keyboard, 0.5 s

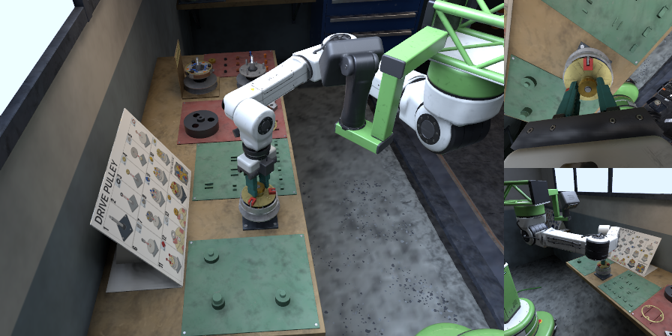R -15 795 780, 0 100 0, 72 0 69, 33. Base. Camera 914, -3 68 73, 100 4 0

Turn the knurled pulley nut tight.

> d1 e1 z13
